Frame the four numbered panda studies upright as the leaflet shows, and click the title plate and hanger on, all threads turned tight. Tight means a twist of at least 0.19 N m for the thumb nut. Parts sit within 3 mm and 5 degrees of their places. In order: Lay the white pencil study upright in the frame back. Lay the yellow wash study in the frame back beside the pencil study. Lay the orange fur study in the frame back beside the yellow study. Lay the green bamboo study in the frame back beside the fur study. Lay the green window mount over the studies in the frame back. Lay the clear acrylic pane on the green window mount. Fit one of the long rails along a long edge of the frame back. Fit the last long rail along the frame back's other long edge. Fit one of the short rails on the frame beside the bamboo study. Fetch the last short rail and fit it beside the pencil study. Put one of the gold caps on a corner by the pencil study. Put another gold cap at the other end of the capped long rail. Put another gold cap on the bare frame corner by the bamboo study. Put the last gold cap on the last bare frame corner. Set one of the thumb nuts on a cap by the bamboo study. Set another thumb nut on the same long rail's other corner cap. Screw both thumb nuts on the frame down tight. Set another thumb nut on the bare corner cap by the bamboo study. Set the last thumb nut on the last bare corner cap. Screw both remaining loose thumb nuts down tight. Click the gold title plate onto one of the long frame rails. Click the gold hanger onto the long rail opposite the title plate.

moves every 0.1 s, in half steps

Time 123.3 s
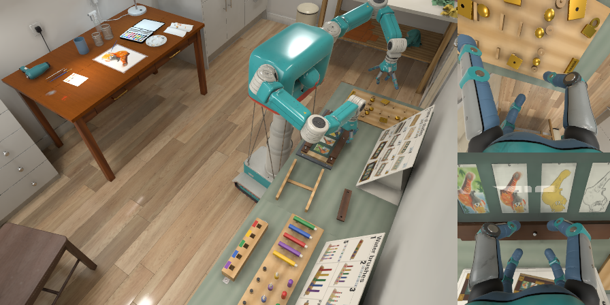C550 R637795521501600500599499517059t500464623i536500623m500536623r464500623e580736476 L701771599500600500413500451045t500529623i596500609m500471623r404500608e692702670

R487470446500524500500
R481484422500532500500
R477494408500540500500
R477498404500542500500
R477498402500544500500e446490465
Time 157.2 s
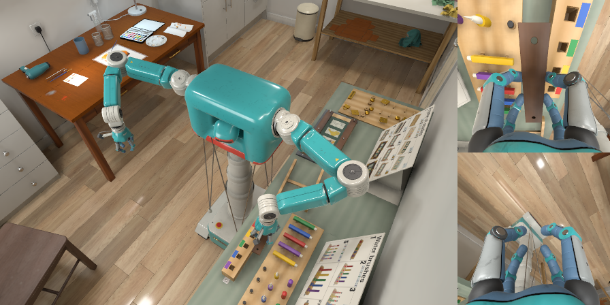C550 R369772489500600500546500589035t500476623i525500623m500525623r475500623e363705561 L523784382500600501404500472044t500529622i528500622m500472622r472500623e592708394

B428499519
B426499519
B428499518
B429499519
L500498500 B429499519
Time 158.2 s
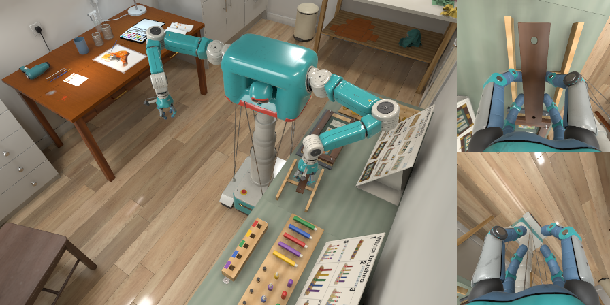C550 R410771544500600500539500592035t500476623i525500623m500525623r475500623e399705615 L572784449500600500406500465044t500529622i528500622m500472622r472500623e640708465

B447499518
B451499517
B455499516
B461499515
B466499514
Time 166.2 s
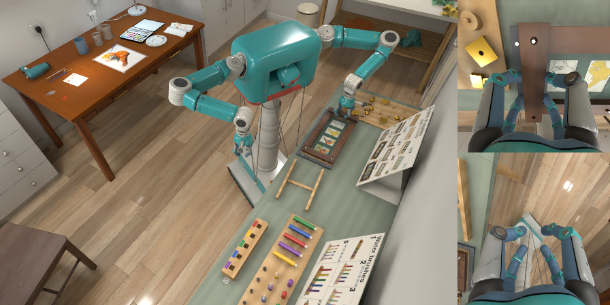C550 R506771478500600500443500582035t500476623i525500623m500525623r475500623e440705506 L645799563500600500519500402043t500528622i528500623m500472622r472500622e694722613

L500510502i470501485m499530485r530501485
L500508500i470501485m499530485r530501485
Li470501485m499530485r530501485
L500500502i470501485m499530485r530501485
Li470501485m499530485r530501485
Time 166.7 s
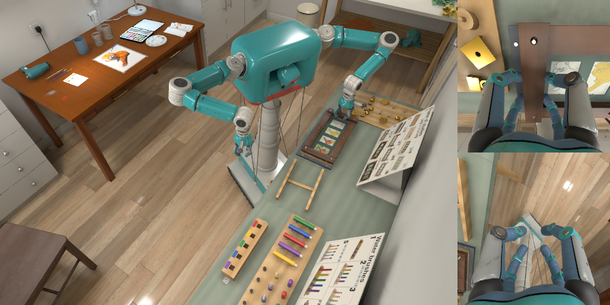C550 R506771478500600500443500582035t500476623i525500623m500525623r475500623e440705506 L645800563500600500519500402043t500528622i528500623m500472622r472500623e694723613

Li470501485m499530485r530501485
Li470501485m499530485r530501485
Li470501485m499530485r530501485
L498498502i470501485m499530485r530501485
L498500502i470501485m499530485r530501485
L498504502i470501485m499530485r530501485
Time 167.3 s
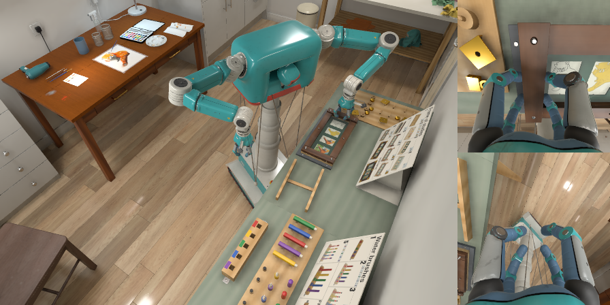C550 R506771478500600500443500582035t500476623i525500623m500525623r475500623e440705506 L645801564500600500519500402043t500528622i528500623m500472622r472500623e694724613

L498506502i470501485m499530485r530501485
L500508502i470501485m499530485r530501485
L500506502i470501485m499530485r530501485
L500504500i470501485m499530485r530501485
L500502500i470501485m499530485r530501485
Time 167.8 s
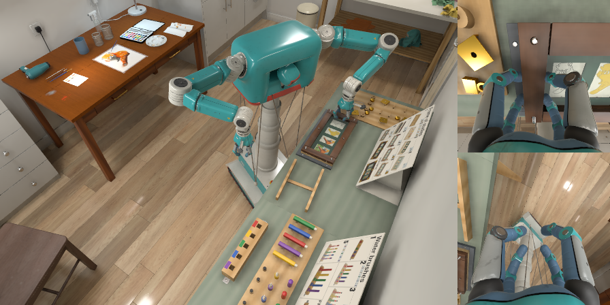C550 R506771478500600500443500582035t500476623i525500623m500525623r475500623e440705506 L645803564500600500519500402043t500528622i528500623m500472622r472500623e694725612

Li470501485m499530485r530501485
Li470501485m499530485r530501485
Li470501485m499530485r530501485
Li470501485m499530485r530501485
Lt500488495i482501493m499518493r518501493
Lt500499500i498500500m500502500r502500500
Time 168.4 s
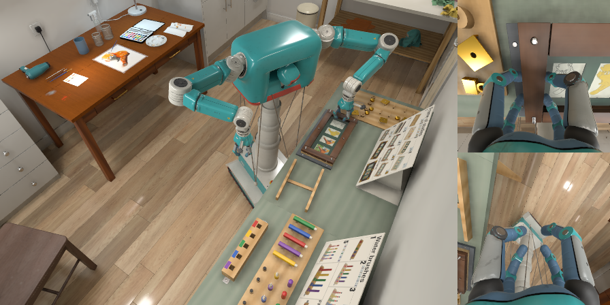C550 R506771478500600500443500582035t500476623i525500623m500525623r475500623e440705506 L645803564500600500520500402044t500529622i528500623m500471623r471500623e694725612

Lt500501500i501500500m500499500r499500500
Lt500502500i502500500m500498500r498500500
Lt500503500i503500500m500497500r497500500
Lt500503500i503500500m500497500r497500500
hold
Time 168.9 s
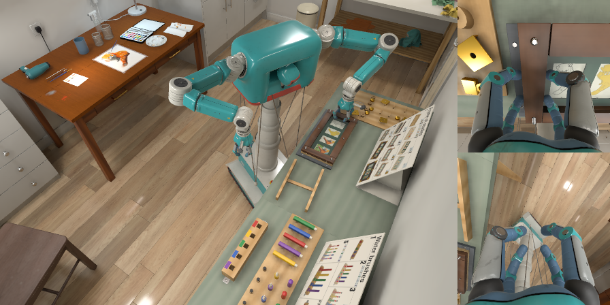C550 R506771478500600500443500582035t500476623i525500623m500525623r475500623e440705506 L645803564500600500520500402053t500533622i533500623m500467623r467500623e694725612

L498498502i502500500m500498500r498500500
Lt500501500i502500500m500498500r498500500
Li502500500
Lt500501501
Lt500501501r499500500
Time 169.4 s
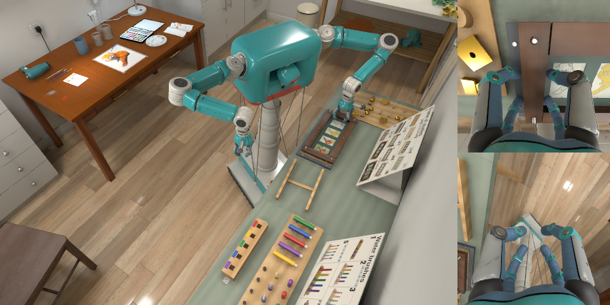C550 R506771478500600500443500582035t500476623i525500623m500525623r475500623e440705506 L645803564500600500519500402056t500535623i535500623m500465623r465500623e693725612

hold
L500494500t500502500i502500500m500498500r498500500
L500484500
L500468502
L502454502500498498500
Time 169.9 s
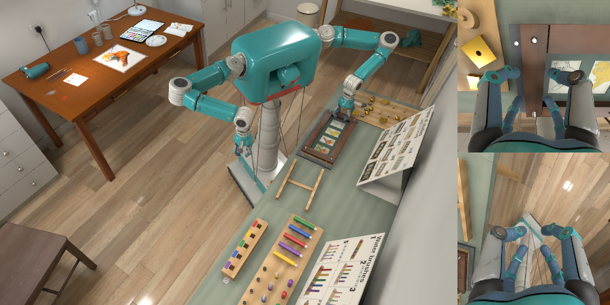C550 R506771478500600500443500582035t500476623i525500623m500525623r475500623e440705506 L645799564500600500520500402060t500537623i537500623m500463623r463500623e694723613

L508452504500486500500t500495500i495500500m500505500r505500500
L520462510500464500500
L534474518500444500500t500495500i495500500m500505500r505500500
L544486524500426500500t500498500m500502500
L548494526500416500500t500491498i487500497m500512497r512500497e501476552
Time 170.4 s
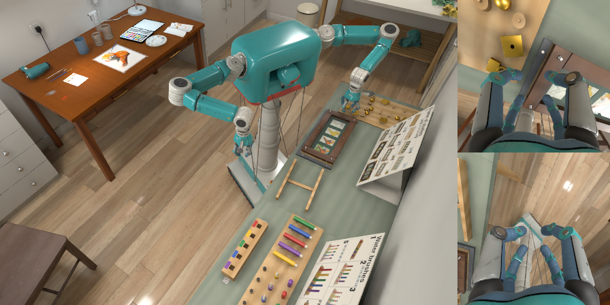C550 R506771478500600500443500582035t500476623i525500623m500525623r475500623e440705506 L652792567500600500557500418050t500531623i532500623m500468623r468500623e695717622

L552496529500412500500t500497499i496500499m500504499r504500499
L550494526500414500500t500489496i485500495m500515495r515500495
L548496524502420500500t500503501i504500501m500496501r496500501
L540498520500434498500i506500502m500494502r494500502
L524498512500460498500m500492503
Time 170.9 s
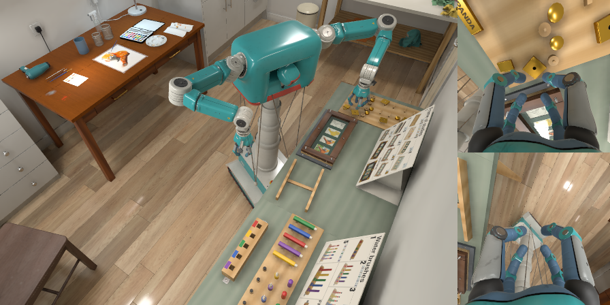C550 R506771478500600500443500582035t500476623i525500623m500525623r475500623e440705506 L666791574501600500599499483042t500528623i527500622m500473622r473500622e694712635

L510498506500480500500
L504500502
L500502502
L498502502500500500500
hold
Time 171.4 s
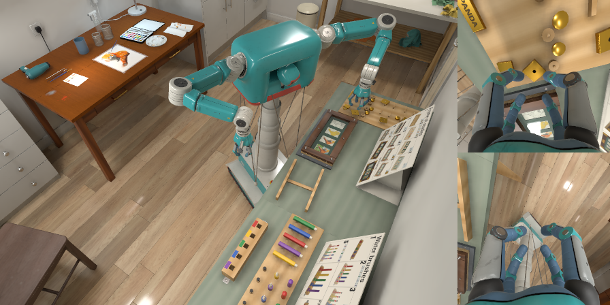C550 R506771478500600500443500582035t500476623i525500623m500525623r475500623e440705506 L667792575500600500599500489045t500529623i529500623m500471623r470500623e694712637

hold
L500508502
L502522502500502500500
L502536502
L502544502500502500500
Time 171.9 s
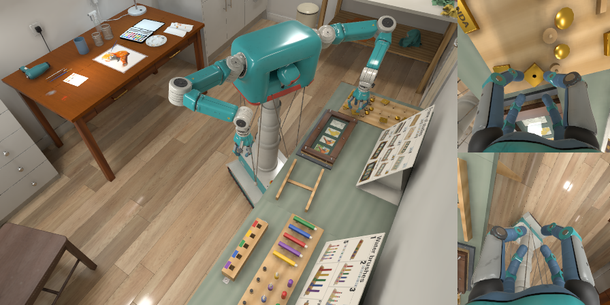C550 R506771478500600500443500582035t500476623i525500623m500525623r475500623e440705507 L667798575500600500599500488045t500529623i529500623m500471623r470500623e695714636

L502540502
L500528502
L500516500
L500508500
hold
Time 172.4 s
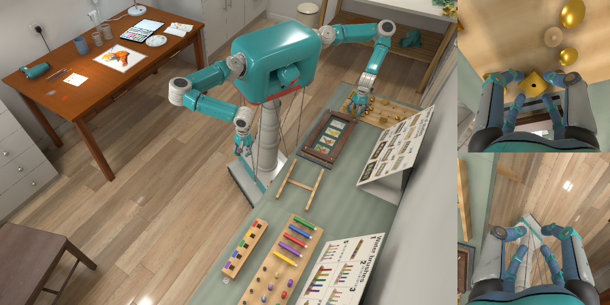C550 R506771478500600500443500582035t500476623i525500623m500525623r475500623e440705507 L667805575500600500599500487045t500529623i529500623m500471623r470500623e695719634

L498500502
Lt500496500i496500500m500504500r504500500
Lt500495500i495500500m500505500
Lt500495500i495500500m500505500r505500500
Lt500495500i495500500m500505500r505500500
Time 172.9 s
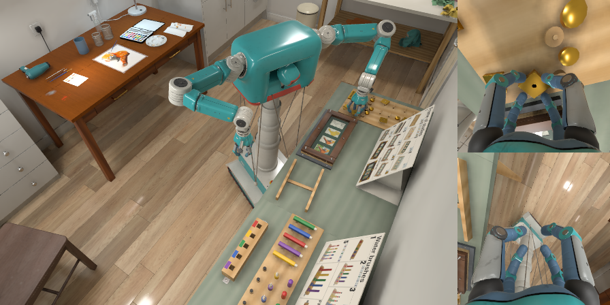C550 R506771478500600500443500582035t500476623i525500623m500525623r475500623e440705507 L667805575500600500599500487037t500525623i525500623m500475623r474500623e695719634

Lt500495500i495500500m500505500r505500500
Lt500501500i495500500m500505500r505500500
Lt500498499i498500499m500503499r502500499
Lt500494498i494500497m500507497r506500497
Lt500493497i492500496m500508496r507500496
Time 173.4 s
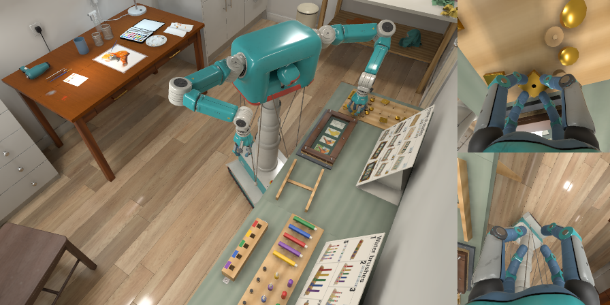C550 R506771478500600500443500582035t500476623i525500623m500525623r475500623e440705507 L667805575500600500599500487028t500520622i520500622m500479623r479500622e695719634

Lt500494498i492500497m500507497r507500497
Lt500496499i492500497m500508497r508500497
Lt500495498i491500496m500510496r510500496
Lt500494498i489500496m500511496r511500496
Lt500494497i488500495m500512495r512500495
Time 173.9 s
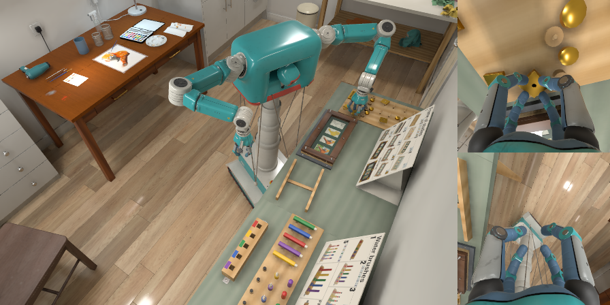C550 R506771478500600500443500582035t500476623i525500623m500525623r475500623e440705507 L667805575500600500599500487026t500519622i520500622m500480622r479500622e695719634

L500498500
L500496500
L500488500
L500478502
L500464502
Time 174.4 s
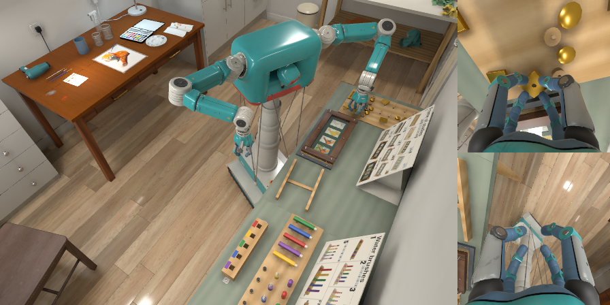C550 R506771478500600500443500582035t500476623i525500623m500525623r475500623e440705507 L667802575500600500599500487026t500519622i520500622m500480623r479500622e695717635

L498452498500502500500
L490452488500508500500e500474494
L480460472500516500500
L465476448500530500500
L453490430500542500500
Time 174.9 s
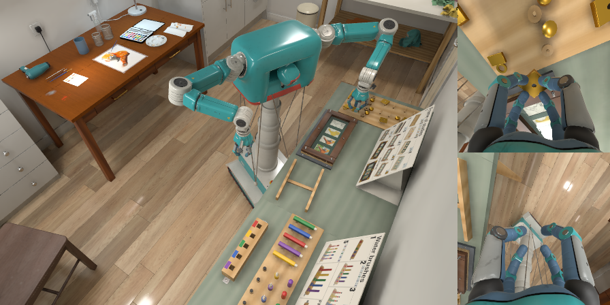C550 R506771478500600500443500582035t500476623i525500623m500525623r475500623e440705506 L663792568500600500597500474026t500519622i520500622m500480623r479500622e695714629

L449498423500546500500
L451502430500542500500
L464504452498530500500
L480506474498516500500
R500496502 L492504492500506500500
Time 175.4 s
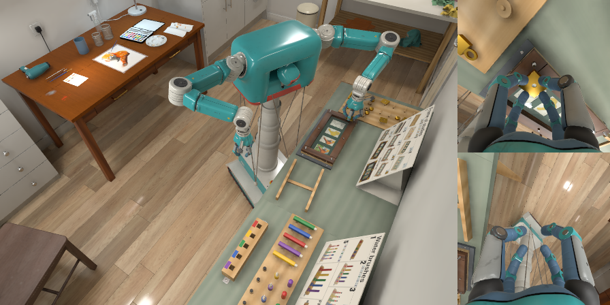C550 R506771478500600500443500582035t500476623i525500623m500525623r475500623e440705506 L652794552500600500583500444026t500519622i520500622m500480623r479500622e693721610

L498500498500502500500
hold
hold
hold
hold
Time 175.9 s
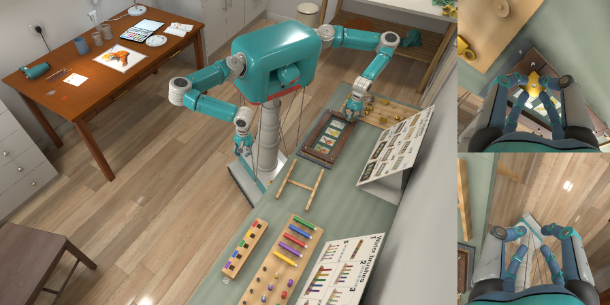C550 R506771478500600500443500582035t500476623i525500623m500525623r475500623e440705506 L652794552500600500583500444026t500519622i520500622m500480623r479500622e693722609

L500496502
L500496504
hold
hold
hold
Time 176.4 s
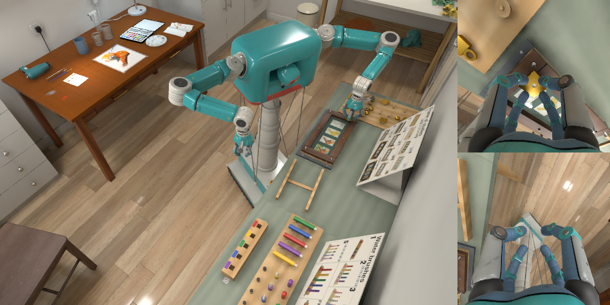C550 R506771478500600500443500582035t500476623i525500623m500525623r475500623e440705506 L652794553500600500583500444026t500519622i520500622m500480623r479500622e693722610

hold
hold
hold
hold
hold
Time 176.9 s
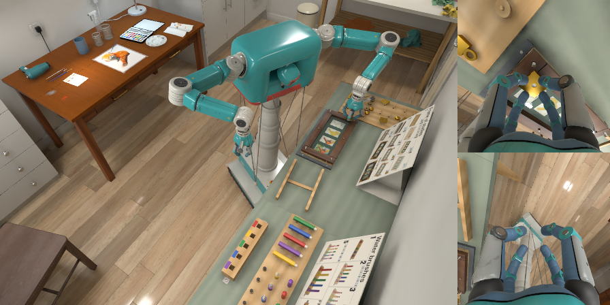C550 R506771478500600500443500582035t500476623i525500623m500525623r475500623e440705506 L652794553500600500583500444026t500519622i520500622m500480623r479500622e693722610

L506498502
L516496504
L526496506
L532498508
L528500508
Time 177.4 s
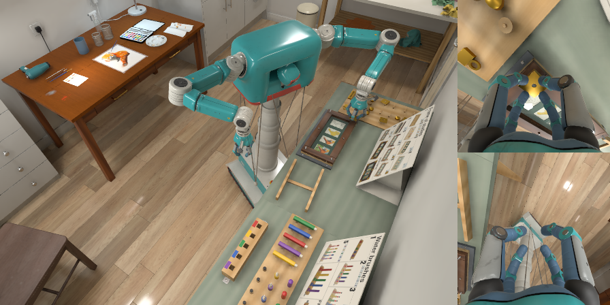C550 R506771478500600500443500582035t500476623i525500623m500525623r475500623e440705506 L657794554500600500583500444026t500519622i520500622m500480623r479500622e694720613

L518504506
L508506502
L502510502500502500500
L498510502
L498510502
